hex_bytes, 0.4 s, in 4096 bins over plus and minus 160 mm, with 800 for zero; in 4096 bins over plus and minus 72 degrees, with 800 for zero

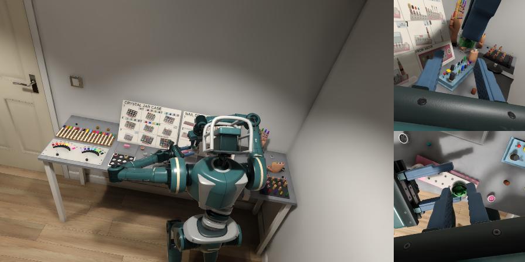R 162 1133 1256, -4 99 11, 92 -1 40, 21. L 146 1181 1254, 91 0 41, 41 -1 -91, 44. Base. Camera 1369, 10 63 77, 99 -16 0

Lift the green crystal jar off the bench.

81072D82B80F7F57CEFFF8008008008008008009AA800800800
